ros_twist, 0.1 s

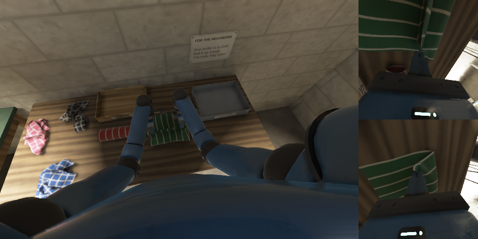R 470 -102 83, -28 0 -96, -96 0 28, 2. L 467 79 83, -28 0 -96, -96 1 28, 2. Base. Camera 94 -13 865, 47 -9 -88, -19 -98 0

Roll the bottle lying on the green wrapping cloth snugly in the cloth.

right_twist: {linear: {x: 0.010, y: -0.008, z: -0.005}, angular: {x: 0.03, y: 0.07, z: 0.00}}
right_gripper: {position: 0.004}
left_twist: {linear: {x: 0.012, y: 0.001, z: -0.001}, angular: {x: 0.02, y: 0.07, z: -0.01}}
left_gripper: {position: 0.003}
cmd_vel: {linear: {x: 0.000, y: 0.000}, angular: {z: 0.00}}
